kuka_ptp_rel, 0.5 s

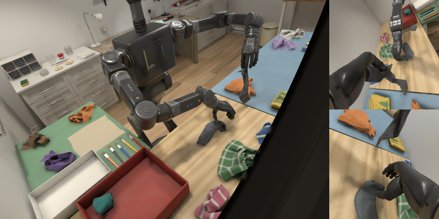R joints 68 15 -94 93 52 -46 26, 416 105 869, 1 1 -100, 47 88 1, 56, tips 15 11 124, 22 83 125, 4 83 126, -13 83 122, -28 84 109. L joints 74 75 -64 106 114 -67 -40, 417 294 1088, 4 -8 -100, -41 91 -9, 0, tips 15 -45 124, 25 -47 125, 5 -49 126, -13 -47 122, -28 -49 110. Torso joints 358. Base. Camera 843 -561 1619, -63 44 -64, 68 72 -17

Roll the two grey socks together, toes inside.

R: PTP_REL {A1 0.93, A2 2.69, A3 0.46, A4 2.64, A5 1.68, A6 -0.50, A7 -1.04}
R: GRIP(56.6)
L: PTP_REL {A1 0.41, A2 -1.47, A3 0.14, A4 -0.06, A5 -0.14, A6 -1.24, A7 -0.56}
